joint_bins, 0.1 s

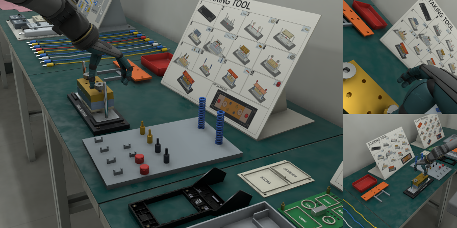R joints 71 69 79 132 -121 53 77, 463 15 92, 0 0 -100, 100 -1 0, 67, tips 11 -4 104, 18 76 105, 3 76 106. Torso joints 582. Base. Camera 176 -869 434, 42 81 -42, 89 -46 1

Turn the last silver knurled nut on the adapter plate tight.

127 128 127 124 130 126 125 167 128 129 128 128 128 128 128 128 128 128 128 128 128
